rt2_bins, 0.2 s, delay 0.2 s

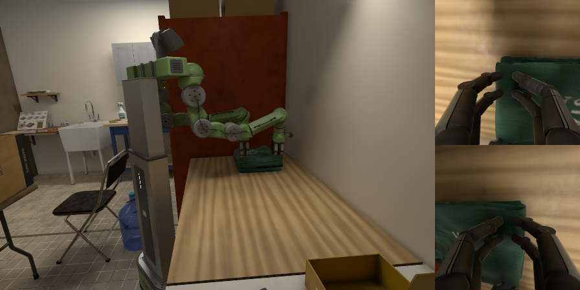R 567 -369 111, 13 18 -98, -60 -77 -22, 12, tips 18 -14 147, 18 14 147, -18 14 147, -18 -15 147. L 408 -238 110, -7 -10 -99, 61 78 -12, 15, tips 18 15 146, 18 -16 147, -18 -16 146, -18 16 146. Base. Camera -583 -1180 533, 62 75 -25, 76 -65 -5

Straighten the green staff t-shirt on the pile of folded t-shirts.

0 128 128 122 128 128 128 231 128 127 128 128 128 128 128 128 128 128 128 128 128 128 122 128 128 128 255 128 122 126 128 137 125 128 136 125 128 120 125 128 128 128
